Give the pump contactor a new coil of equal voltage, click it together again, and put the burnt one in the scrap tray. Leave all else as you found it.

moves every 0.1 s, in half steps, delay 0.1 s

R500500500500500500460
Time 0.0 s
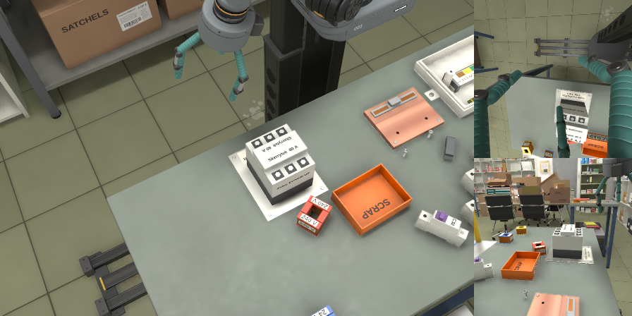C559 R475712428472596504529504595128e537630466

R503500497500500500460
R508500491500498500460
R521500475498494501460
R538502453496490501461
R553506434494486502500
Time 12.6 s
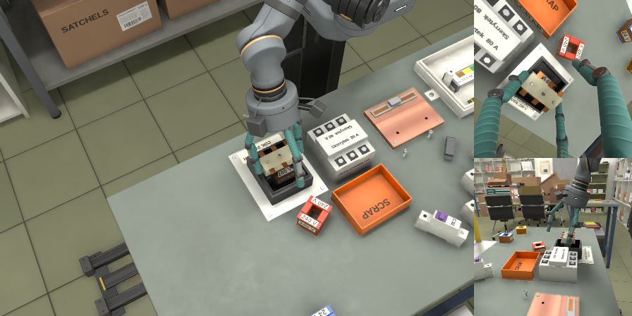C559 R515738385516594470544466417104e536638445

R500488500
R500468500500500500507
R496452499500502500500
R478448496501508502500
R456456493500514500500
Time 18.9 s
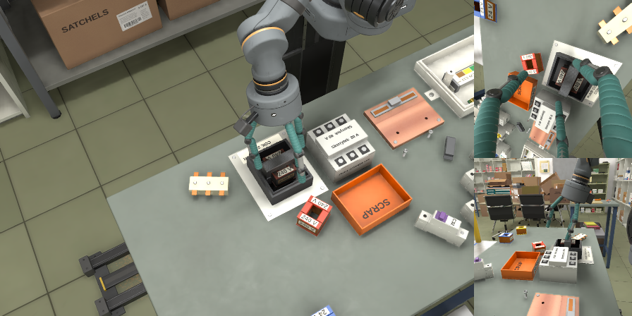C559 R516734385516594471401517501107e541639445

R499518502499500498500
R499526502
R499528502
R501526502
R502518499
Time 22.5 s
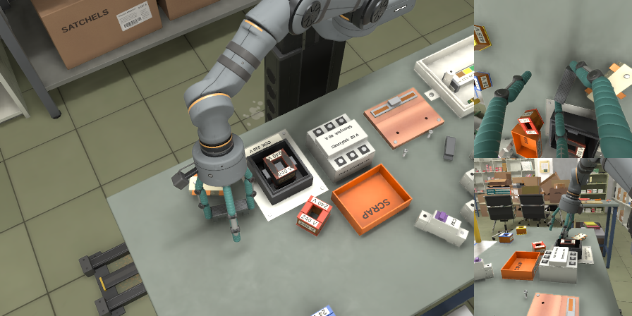C559 R486750360508594467405517526094e517662427

R501510502
R501504502
R500506500500500500512
R500506500
hold
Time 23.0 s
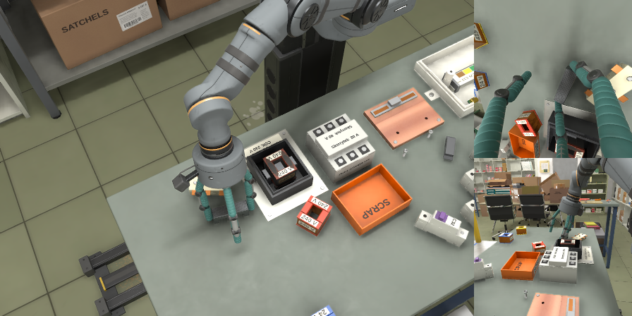C559 R486752361509594467405518525095e516663426

hold
R500498500
R500492500
R500482500
R501458502
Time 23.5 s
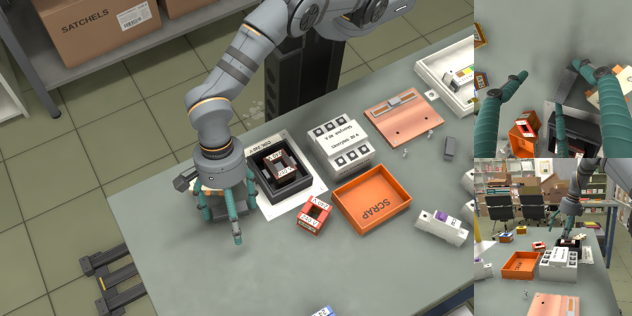C559 R486753361509594467405517525106e517663426

R503438503501498502500
R510430514503490510500
R523440526505480517474
R536460543508470527500
R547482557511460534500
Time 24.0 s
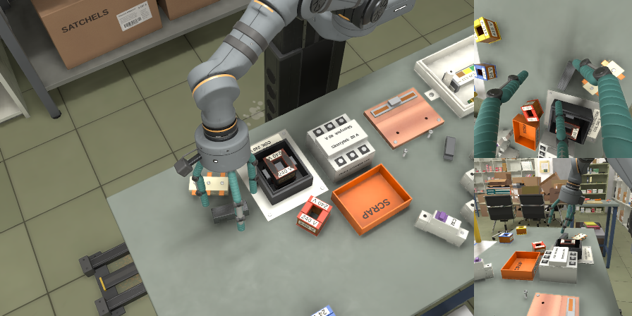C559 R488738364504595469402510518106e522654430

R553496563514456538500
R553500565517454536500
R551502564521454535500
R548504563523456535500
R541508552520464530500
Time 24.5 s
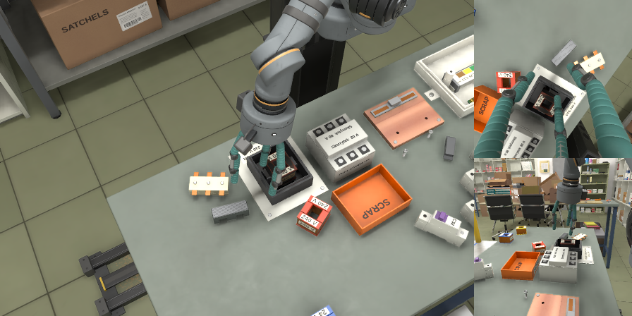C559 R501736379483596478405478478080e545642440

R531510541517472522500
R518510524512484511500
R505508511506494505500
hold
hold
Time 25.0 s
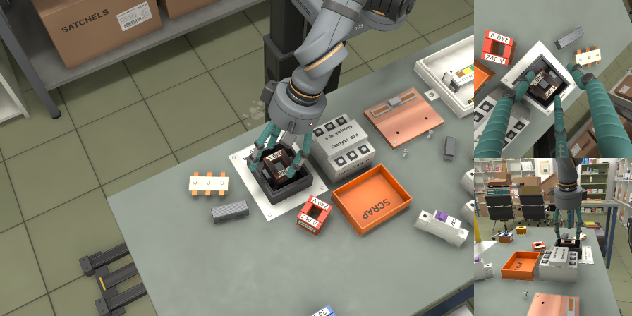C559 R508737388471594483417466456080e556639445

R502500499
hold
hold
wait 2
R500506500
R500514500
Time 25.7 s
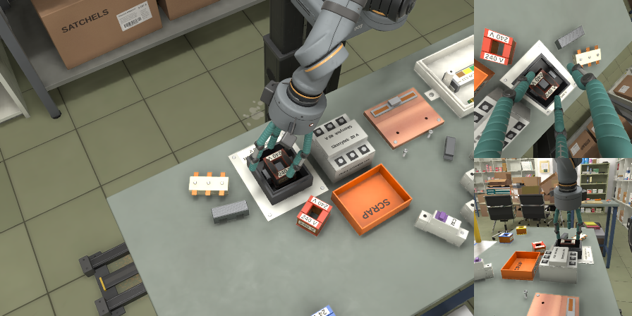C559 R508738388471594484417467456080e556639444

R501526502500498500500
R501532502
R500524500
R500514500
hold
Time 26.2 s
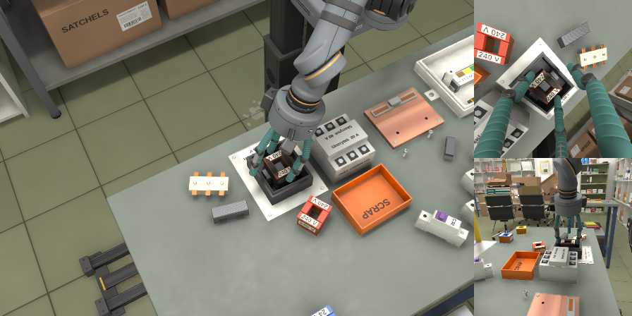C559 R508744388471594484417467455080e555641442

R500502500500500500489
R500502500
hold
hold
hold
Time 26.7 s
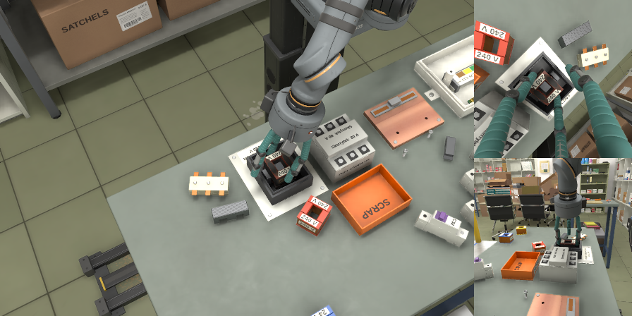C559 R508745388471594484417467455073e555641442

R500496500
R500486500
R500462500
R500440500
R502430499500498500500
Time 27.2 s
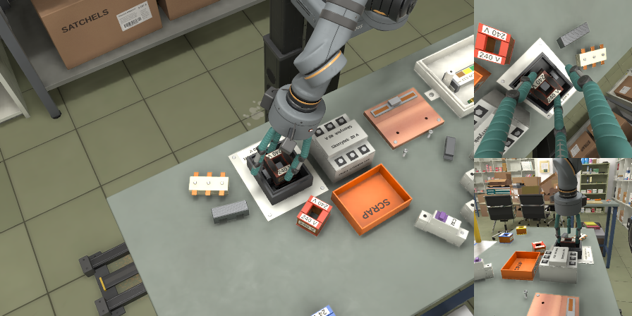C559 R508741389471594484417467455072e556640443

R506432498502496499500
R519450492503486497500
R533472486505474496500
R548490479507460496500
R561498475506452494500
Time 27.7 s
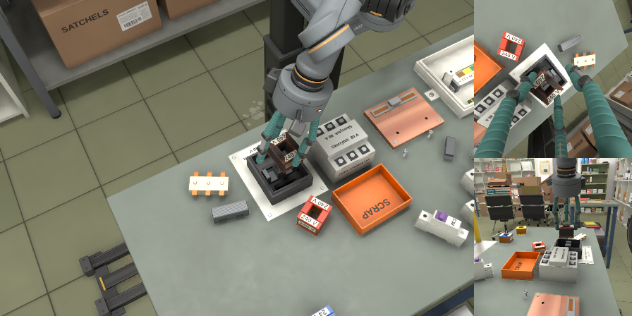C559 R512726387474595483422469446072e559636448

R566500476505450494500
R566500476505448494500
R566500476503448495500
R565498474501448496500
R566498476501448496500
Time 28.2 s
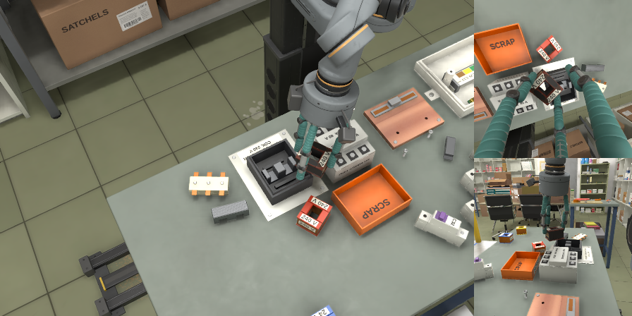C559 R529726381487597479454475415072e561635448

R566498476499448496500
R565500474496448495500
R566500476494448495500
R566502476495448497500
R566506476493448498500
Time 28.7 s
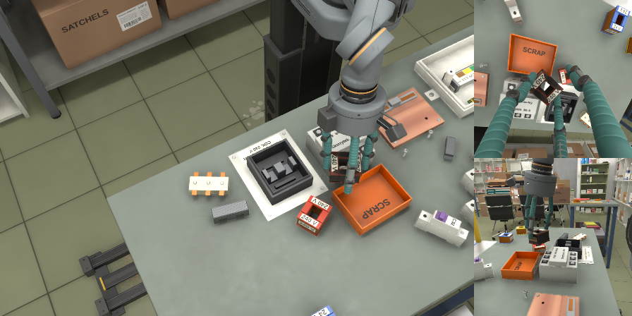C559 R547726374501597474499474403072e563635446

R563518474491448499500
R558532476491452499500
R545542482491464499500
R532544488494476500500
R517532495496488499500
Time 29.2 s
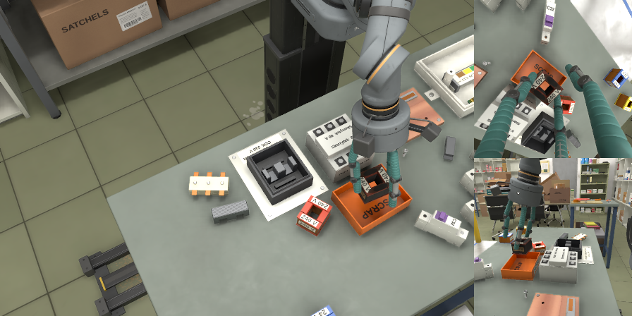C559 R563733368514595471540468414072e564637441

R506516500
R499506502
hold
hold
hold
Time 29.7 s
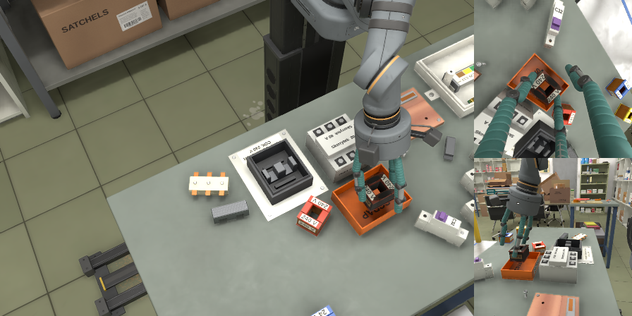C559 R565738367516594470544466417072e564638439

hold
R494502506500498500500
R491506511
R493514511
R497522505
R500528500
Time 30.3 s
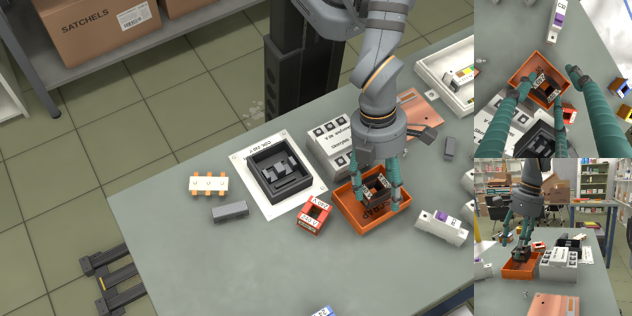C559 R564739369516594470545466417072e563638439

R500532500
R501530502
R499524502
R501516502
R500510500500500500509
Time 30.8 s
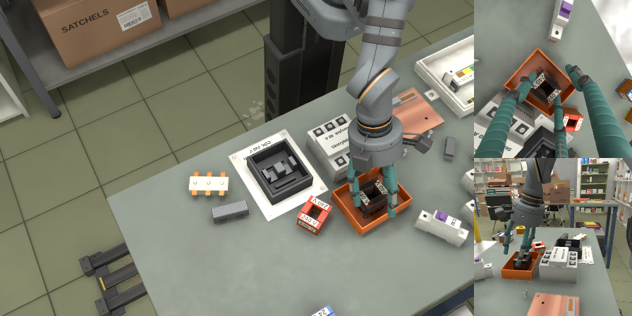C559 R564747369516594470545466417072e562640436

hold
hold
hold
hold
R500494500
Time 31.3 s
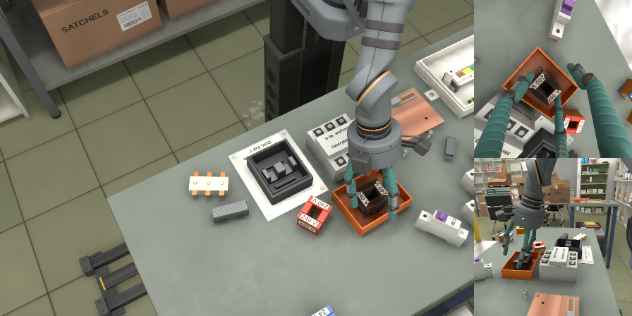C559 R564748369516594470545466417081e562641435

R500486500
R500472500
R498460501
R486464496500494500500
R472476490500486500504
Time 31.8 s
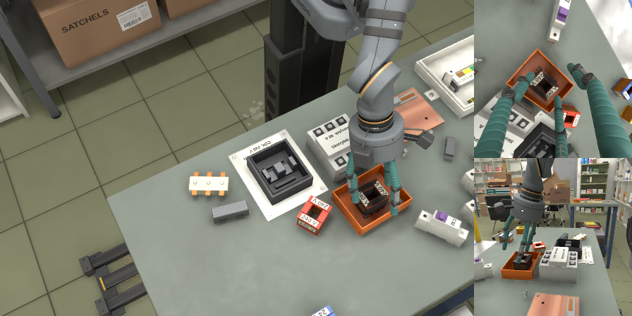C559 R563742369516594470545466418081e562639438

R444488482502474499500
R421496476501462498500
R406502472499454496500
R404504473497454497500
R420506478494462495500
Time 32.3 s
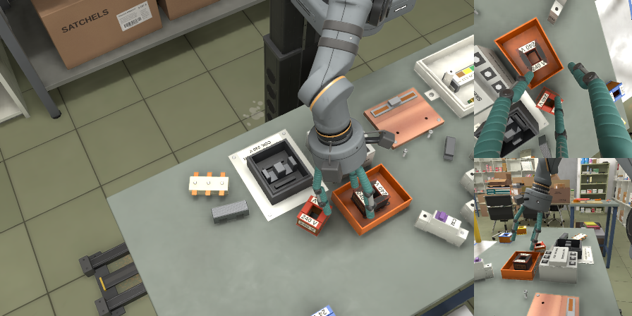C559 R545740363525594477568466435085e547643431

R445510483495472497500
R472508490498486499500
R490504495
R498502499498500501500
hold
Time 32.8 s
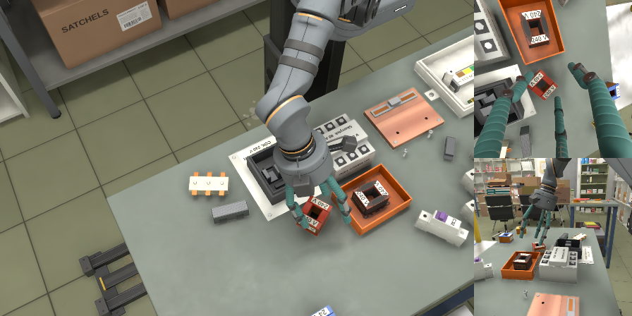C559 R535741360530593480578464449085e534650425

R498500501500500500500
R500500500
hold
hold
hold
hold
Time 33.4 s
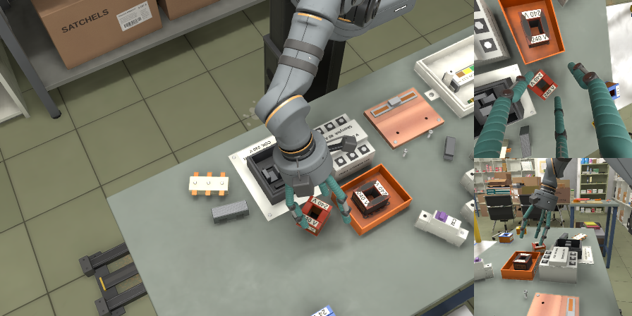C559 R534741360530593480578464449085e534650425

R500506500
R499514502
R499526504
R499532502500502500500
R500524500
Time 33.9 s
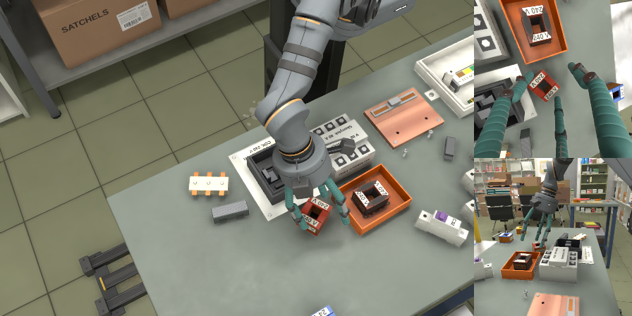C559 R534745361530593480578464449085e534651424

R500514500
hold
R500502500500500500484
R500502500
hold
